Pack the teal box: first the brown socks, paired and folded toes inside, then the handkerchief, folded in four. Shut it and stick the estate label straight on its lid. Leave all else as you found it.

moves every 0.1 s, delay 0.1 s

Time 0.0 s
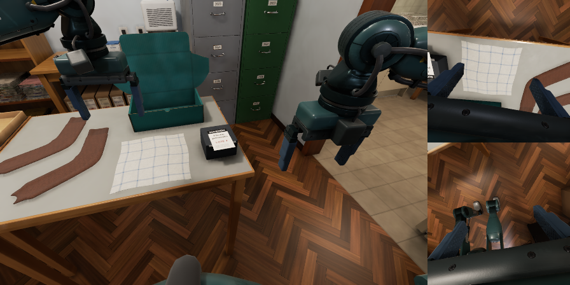C540 R550568316500600501599500514110e618525288 L443558343500600500401500487110e397519286 E493540

hold
L501500500
L503501500500500498500
L507501500500499496500
L511502499500498494500e498500498
L517503498500497491500e498499498
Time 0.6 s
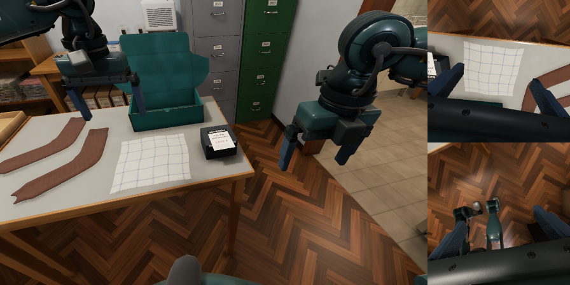C540 R550568316500600501599500514110e618525288 L445558343504600500401504486110e397519286 E493540

L522503498500496488500e497501498
L527502497499495485500e497503499
L531500497498494483500e497502498
L535498496497492480500e496501497
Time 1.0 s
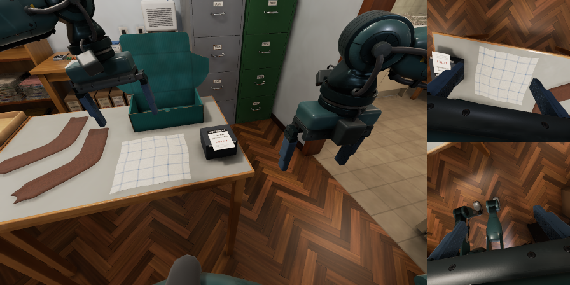C540 R550568316500600501599500514110e618525288 L453559342519598500404518481110e396519285 E493540

L539495495496490478500e495501496
L541491494494488476500e495503497
L542486495492486474500e494504496
L542481496490484472500e493504495
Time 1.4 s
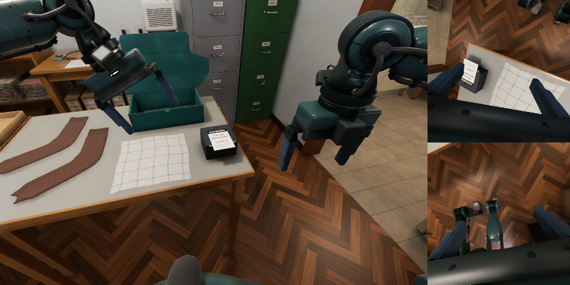C540 R550568316500600501599500514110e618525288 L469557340547588500417545466110e394520284 E493540

L540476498487482470500e493504495
L537471501484480469500e493507496
L532467505480477468500e493507496
L525465510477475468500e493505495
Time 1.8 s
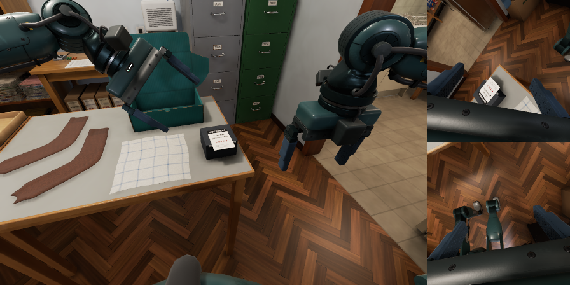C540 R550568316500600501599500514110e618525288 L485548339579561503453564439110e392522282 E493540

L517465516474474468500e493503494
L508467523472473468500e493503494
L499471528469471468500e493506495
L490477532466470468500e492507494
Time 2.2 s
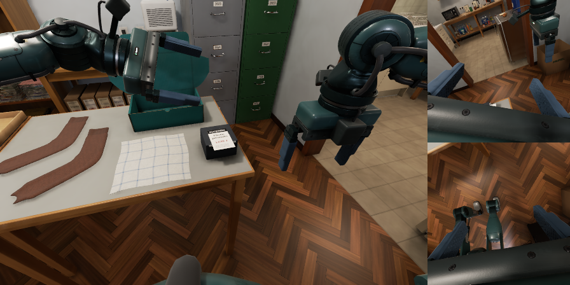C540 R550568316500600501599500514110e618525288 L493532347595520525515539409110e388524279 E493540

L482485535464469469500e493505494
L474495536462469470500e494500493
L468504534460469470500e494499493
L463514529459468472500e494499493
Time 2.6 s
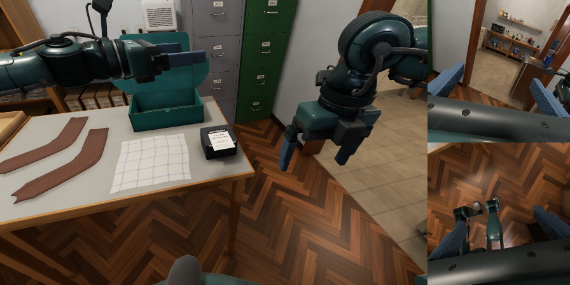C540 R550568316500600500599500514110e618525288 L486527359583503555555484418110e386524277 E493540

L462520521459469473500e495497493
L463528510459470476500e495495492
L466531500460471479500e496492492
L469534490462473482500
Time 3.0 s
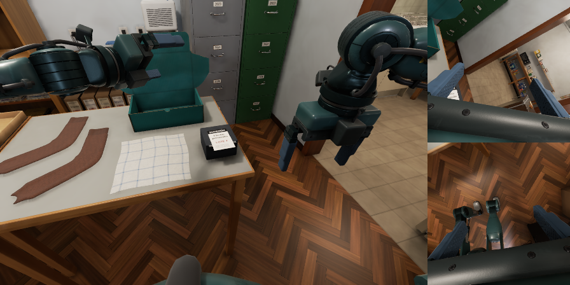C540 R550568316500600500599500514110e618525288 L471535368555517582561426474110e384523274 E493540

L473536481463474484500
L476536473464475487500
L479534465465477490500
L481533459466479492500e499489493
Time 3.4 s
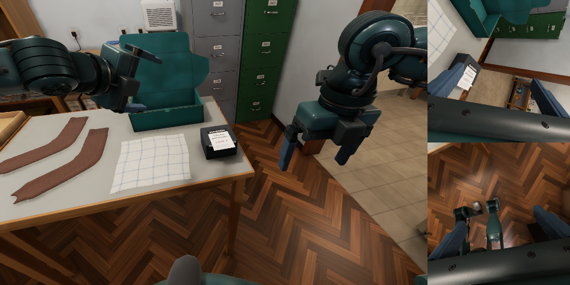C540 R550568316500600500599500514110e618525288 L460549361532551580539416538110e382520271 E493540

L483530454468480494500e500489493
L486526451470481497500e499491494
L487522449471483499500e500493495
L488517450473485500500e500493495
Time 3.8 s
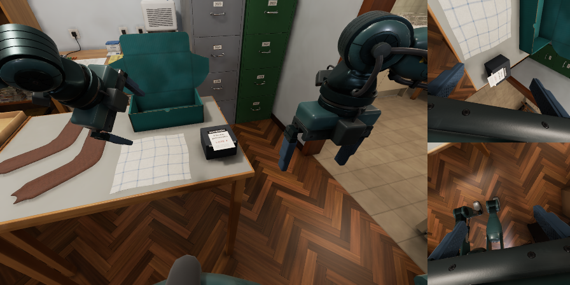C540 R550568316500600500599500514110e618525288 L452563340516583553511445583110e381516267 E493540

L489512451475488501500
L491508454478489503500
L492505458480491503500
L493503462483493503500
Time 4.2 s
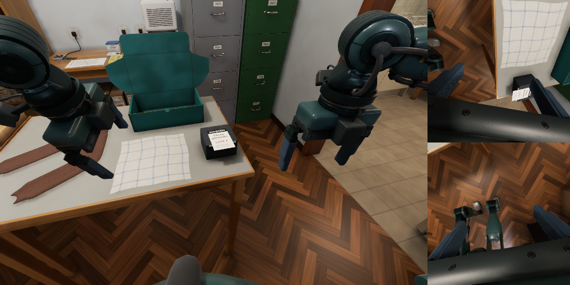C540 R550568316500600501599500514110e618525288 L448567322508596528497473596110e381515266 E493540

L493501468485494503500
L494500473488495503500e501494497
L496499479491496503500
L497499485493498502500
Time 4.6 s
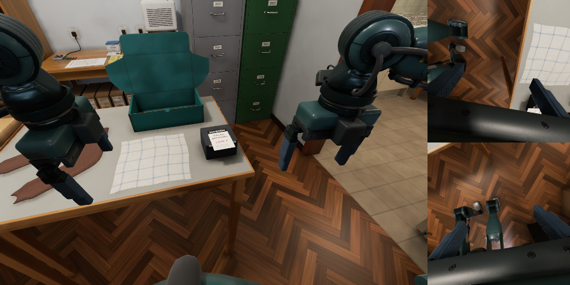C540 R550568316500600501599500514110e618525288 L445568308502600507489494599110e381513264 E493540

L498500492496499501500
L499500497
hold
hold
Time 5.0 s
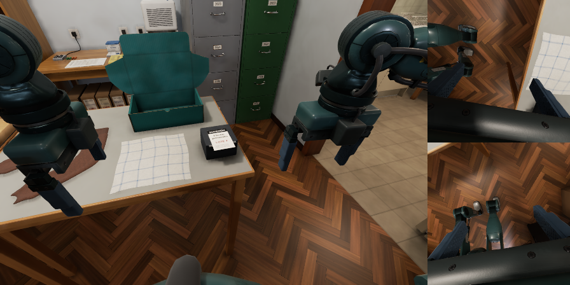C540 R550568316500600501599500514110e618525288 L444568303500600500486500599110e381513264 E493540

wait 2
R498500499499500501500
R495501497498501503500
R490502494497502505500
R485502491495503507500e501498499
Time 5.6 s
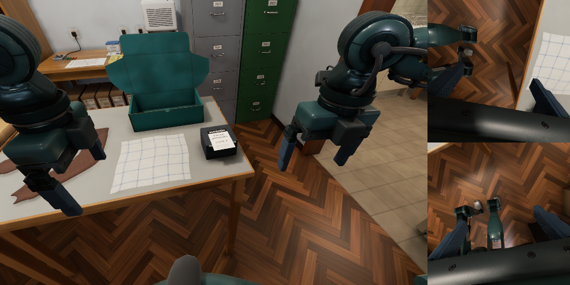C540 R548569315498600499599502513110e618525288 L445568303500600500486500599110e381513264 E493540

R480501489494503510500e500497499
R476500486492505513500e501499498
R472498484490506515500e501499498
R469496482488508516500e501498498
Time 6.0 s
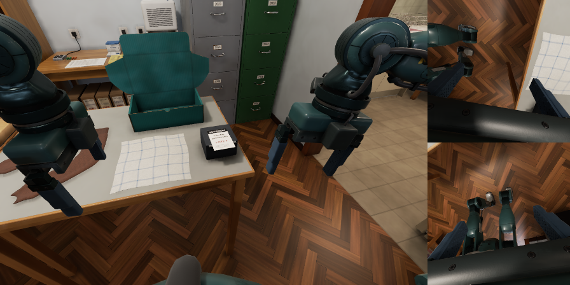C540 R541569311485598491598516508110e618525288 L445568303500600500486500599110e381513264 E493540

R465491482486511518500e501498498
R462487482483513520500e501498498
R460482484481516521500e501499498
R459477487479518521500e502499498
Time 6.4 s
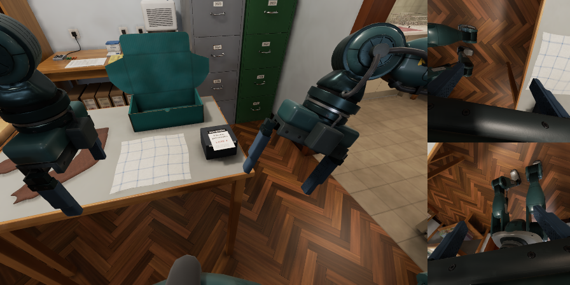C540 R527566303459588477591540488110e618524287 L445568303500600500486500599110e381513264 E493540

R459472492476521522500e501499498
R461468499474524522500e502499497
R464465508472527521500e503498496
R468464519470530520500e502498497
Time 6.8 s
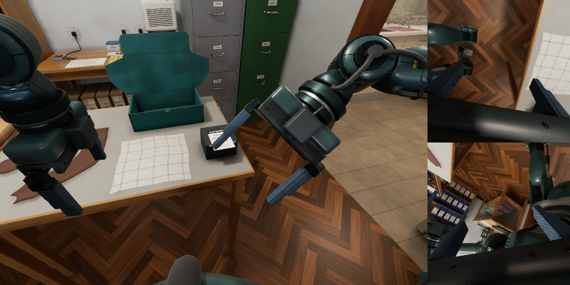C540 R510555300427561469567554449110e618523287 L445568303500600500486500599110e381513264 E493540

R474465530467533519500e501498497
R482469540466535518500e502498496
R490476550464537516500e502500497
R499484558463539515500e502499497
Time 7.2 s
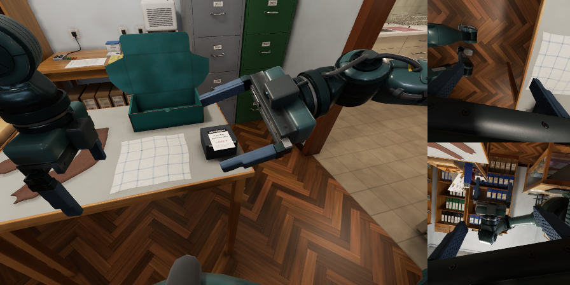C540 R499541310404527488521532407110e619522285 L445568303500600500486500599110e381513264 E493540

R509491563462540514500e501498497
R518498564461540513500
R526503561461540513500e499498499
R531509555461540513500
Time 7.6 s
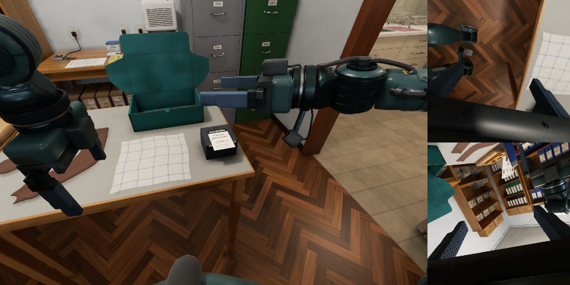C540 R502536339408513538460470414110e619520284 L445568303500600500486500599110e380513264 E493540

R535516546460539512500
R536521534461537511500e498496501
R536526522462535509500e498496501
R535530510462533508500e497496502
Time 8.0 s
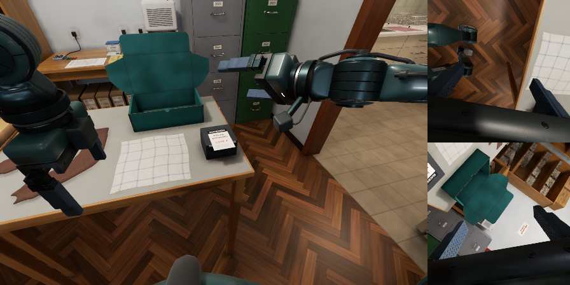C540 R516543356435531569437427474110e618519285 L445568303500600500486500599110e381513264 E493540

R534532500463531506500e498495501
R532533489465529504500
R530532480466527501500
R527529472468525499500
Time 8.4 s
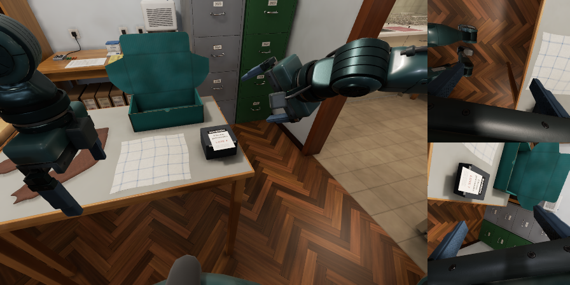C540 R530557355462564567447426540110e618517285 L445568303500600500486500599110e380513264 E493540

R524524467469523498500
R521520464471520497500
R519515463474518496500
R516510462476515495500
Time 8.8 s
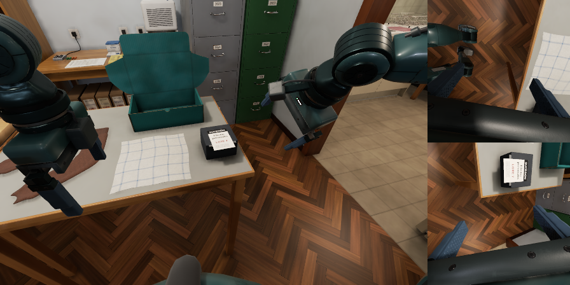C540 R539565343479586546463450578110e617515285 L445568303500600500486500599110e381513264 E493540

R514506464478513495500
R512503467481511495500
R511501471484509495500
R509499475486506495500
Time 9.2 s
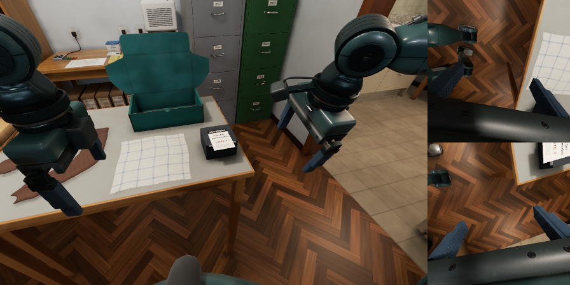C540 R545569327493598516479482596110e616513285 L445568303500600500486500599110e381513264 E493540

R507498479488505496500
R505498484491504496500
R503499489495503497500
R502499495497501499500
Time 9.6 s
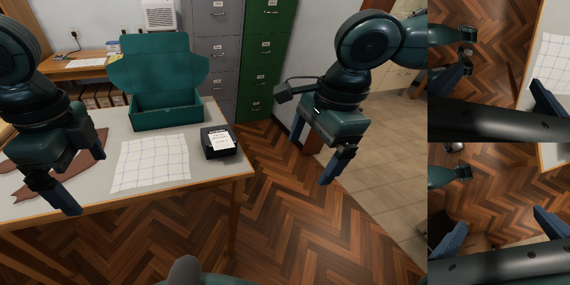C540 R548568319499600502485497599110e616513285 L445568303500600500486500599110e381513264 E493540

hold
hold
hold
B501501501
B506503506
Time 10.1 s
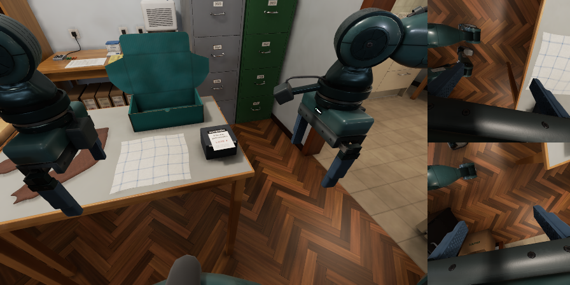C540 R548568318500600500486500599110e615513285 L445568303500600500486500599110e381513264 E493540

B514507513
B523512523
B532518531
B539523539
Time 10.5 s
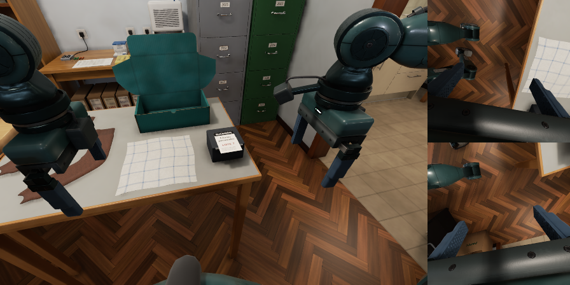C540 R548568318499600500486500599110e615513285 L444568303500600501486499599110e380513264 E493540

B546527546
R499500500 B551530552
B556532556
B559534559
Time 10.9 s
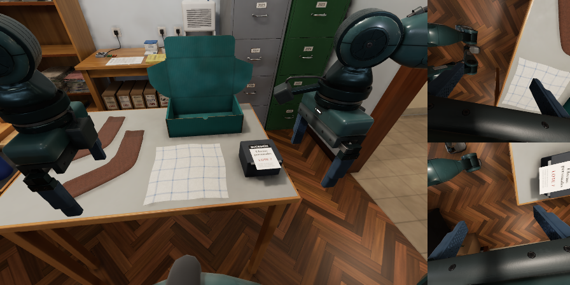C540 R548568318500600500486500599110e615513285 L444568303500600501486500599110e380513264 E493540

B561536561
B561537562
B561537562
B559535560
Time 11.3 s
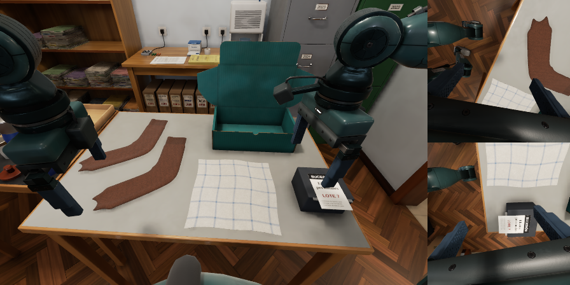C540 R548568318500600500486500599110e615513285 L445568303500600500486500599110e380513263 E493540

B556533557
B551530552
B546527546
B539522539
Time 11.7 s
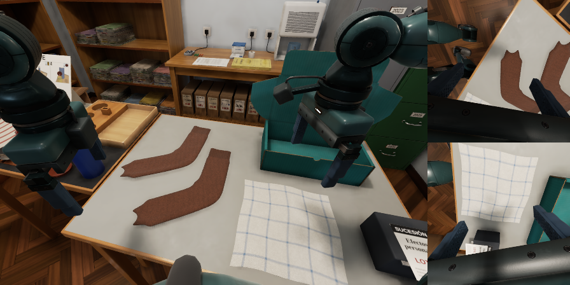C540 R548568318500600500486500599110e615513285 L445568303500600500486500599110e381513263 E493540

B532518532
R501500499 B524513524
B515508515
hold
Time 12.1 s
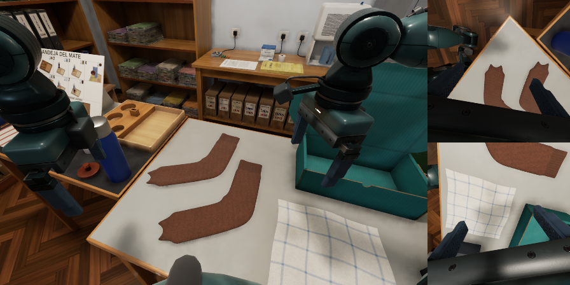C540 R548568318500600500486500599110e616513285 L445568303501600500486500599110e381513263 E493540

L501499499500500501500
hold
hold
hold
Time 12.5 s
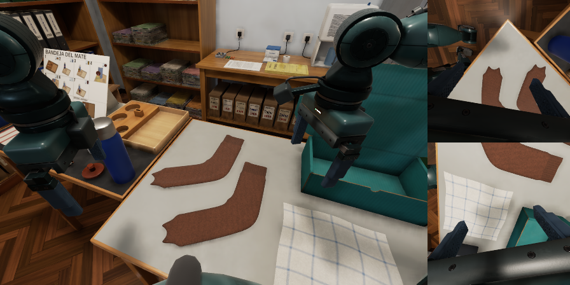C540 R548568318500600500486500599110e615513285 L444568304500600500486500599110e380513264 E493540

hold
hold
R500501500 L500501500
R500505500e500505500 L500506500e500505500
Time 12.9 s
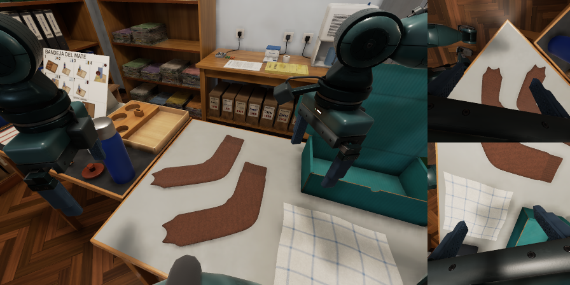C540 R548568318500600500486500599110e615513285 L444568304500600500486500599110e381513264 E493540

R500514500e500514500 L500513500e500514500
R500521500e500521500 L500520500e500521500
R500522500e500523500 L500522500e500523500
R500518500e500520500 L500519500e500520500
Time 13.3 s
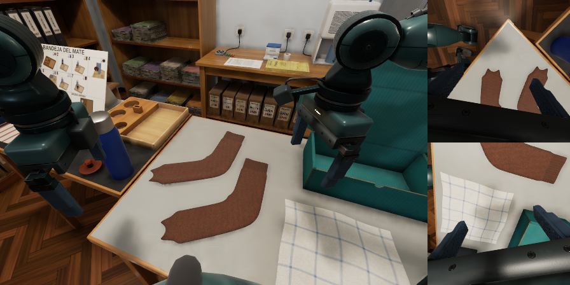C540 R548568318500600500486500599110e616512285 L444568303500600500486500599110e381511264 E493540

R500511500e500512500 L500511500e500512500
R500504500
hold
hold
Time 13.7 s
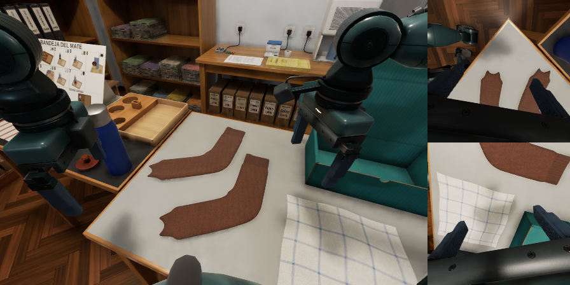C540 R548568318500600500486500599110e616513285 L444568304500600500486500599110e381513264 E493540

hold
L500501500 E497502
E482512
E461526
E446536
